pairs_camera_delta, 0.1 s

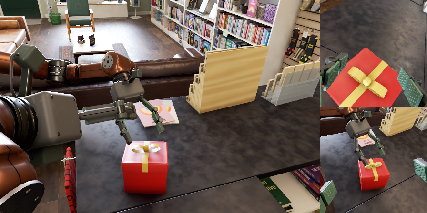R -119 29 437, 24 4 97, 94 -24 -22, 138. L -46 83 722, 40 86 -32, -86 23 -46, 98. Camera 632, 3 -85 -52

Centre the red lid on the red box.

R: position x=+0 y=+0 z=+0 rotation rx=+0.0 ry=+0.0 rz=+0.0 | L: position x=-2 y=-3 z=-2 rotation rx=-0.2 ry=-11.0 rz=-5.0 grip=-7
